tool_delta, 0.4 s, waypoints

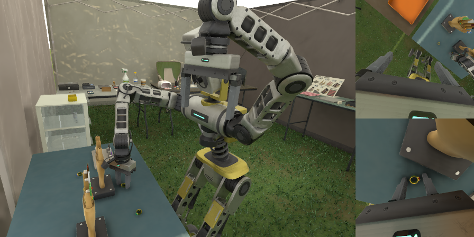R -211 599 789, 0 100 0, -89 0 46, 40. L 73 134 468, 0 100 0, -78 0 63, 110. Base. Camera 612, 2 33 94, 100 -5 0

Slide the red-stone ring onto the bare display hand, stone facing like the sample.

R500500500500500500460 L500500500 B500500500
